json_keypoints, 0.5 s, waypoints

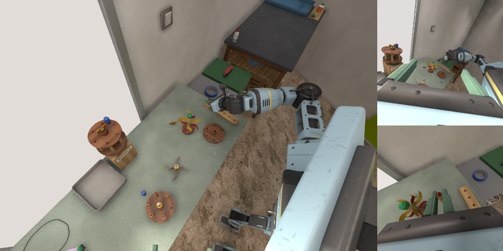R 487 -550 1005, 65 -41 -64, -52 -85 2, 13. L 398 118 1297, 28 -95 -11, -95 -29 10, 110. Base. Camera 424 75 1757, 13 -50 -86, -94 -34 5
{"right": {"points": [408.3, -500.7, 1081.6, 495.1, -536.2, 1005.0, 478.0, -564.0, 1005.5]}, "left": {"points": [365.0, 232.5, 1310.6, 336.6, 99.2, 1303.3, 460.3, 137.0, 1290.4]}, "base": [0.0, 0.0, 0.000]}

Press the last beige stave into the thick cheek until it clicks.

{"right": {"points": [398.2, -334.7, 1105.8, 490.2, -339.5, 1028.2, 487.2, -359.2, 1028.5]}, "left": {"points": [365.1, 232.5, 1310.7, 336.7, 99.2, 1303.3, 460.5, 137.0, 1290.4]}}
